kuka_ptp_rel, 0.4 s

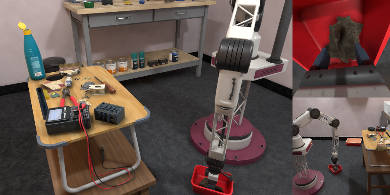R joints -37 67 50 75 0 -11 86, 432 311 53, 0 0 -100, 75 66 0, 70. Camera 1232 986 1155, -41 -78 -47, -88 47 0

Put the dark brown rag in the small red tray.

PTP_REL {A1 -0.10, A2 -3.89, A3 0.66, A4 3.29, A5 0.00, A6 -0.06, A7 0.10}
